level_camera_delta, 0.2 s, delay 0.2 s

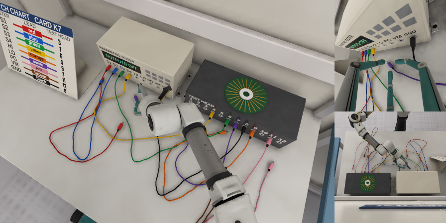R -107 665 401, -32 68 66, 30 73 -61, 35, tips 0 -24 199, 20 12 199, -21 12 200. Base. Camera 724, 0 89 45, 100 0 0

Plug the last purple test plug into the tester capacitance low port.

R498503501500500500501t500500500i500500500m500500500 B500500500
